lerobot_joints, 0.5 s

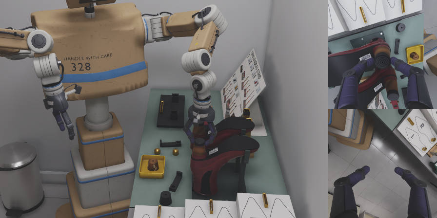R joints 123 27 -106 108 -72 23 158, 386 -168 341, 7 13 -99, 96 26 10, 57, tips 0 -37 146, 0 36 147. L joints 116 23 -131 84 -62 26 -157, 458 278 250, 0 0 -100, -58 -81 0, 33, tips 0 25 146, 0 -25 146. Torso joints 544. Base. Camera 1560 -250 1106, -81 29 -51, 33 94 1
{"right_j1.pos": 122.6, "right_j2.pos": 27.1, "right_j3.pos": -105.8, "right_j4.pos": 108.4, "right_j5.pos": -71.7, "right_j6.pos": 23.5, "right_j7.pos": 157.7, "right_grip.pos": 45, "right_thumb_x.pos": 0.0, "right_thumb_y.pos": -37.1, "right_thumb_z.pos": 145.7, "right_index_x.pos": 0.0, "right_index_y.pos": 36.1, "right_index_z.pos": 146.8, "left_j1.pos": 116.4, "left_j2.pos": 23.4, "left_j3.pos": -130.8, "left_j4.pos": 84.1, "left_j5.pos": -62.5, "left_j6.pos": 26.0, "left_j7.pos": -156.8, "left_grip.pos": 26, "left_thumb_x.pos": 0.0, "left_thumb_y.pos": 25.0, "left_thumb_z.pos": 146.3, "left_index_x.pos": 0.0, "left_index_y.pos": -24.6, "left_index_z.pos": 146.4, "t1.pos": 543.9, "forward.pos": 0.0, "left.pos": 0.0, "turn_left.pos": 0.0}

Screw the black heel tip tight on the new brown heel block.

{"right_j1.pos": 122.6, "right_j2.pos": 27.1, "right_j3.pos": -105.7, "right_j4.pos": 108.5, "right_j5.pos": -71.7, "right_j6.pos": 23.4, "right_j7.pos": 157.7, "right_grip.pos": 45, "right_thumb_x.pos": 0.0, "right_thumb_y.pos": -37.1, "right_thumb_z.pos": 145.8, "right_index_x.pos": 0.0, "right_index_y.pos": 35.9, "right_index_z.pos": 146.7, "left_j1.pos": 113.2, "left_j2.pos": 25.2, "left_j3.pos": -124.1, "left_j4.pos": 82.7, "left_j5.pos": -68.6, "left_j6.pos": 22.9, "left_j7.pos": -125.2, "left_grip.pos": 34, "left_thumb_x.pos": 0.0, "left_thumb_y.pos": 29.9, "left_thumb_z.pos": 146.5, "left_index_x.pos": 0.0, "left_index_y.pos": -29.4, "left_index_z.pos": 146.5, "t1.pos": 543.9, "forward.pos": 0.1, "left.pos": 0.1, "turn_left.pos": 0.0}
